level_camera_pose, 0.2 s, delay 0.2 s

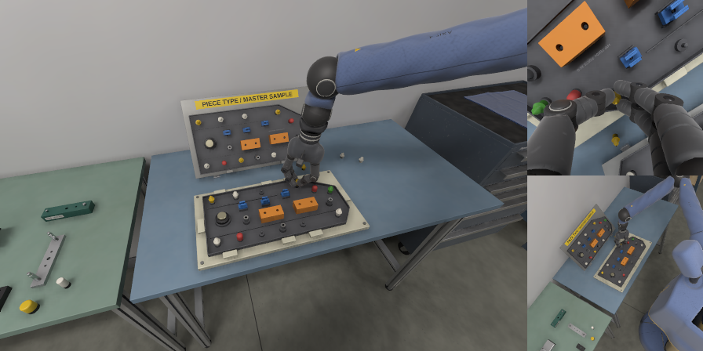R 115 551 562, -9 100 4, -90 -10 43, 0, tips 0 -12 176, 15 7 177, -15 13 179. Head -2 43. Camera 594, 0 68 73, 100 0 0
R529638391491600504410490543000t500500500i500500500m500500500 E500500

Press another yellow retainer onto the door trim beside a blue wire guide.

R529640391491600504410490543000t500504499i500501501m500494498
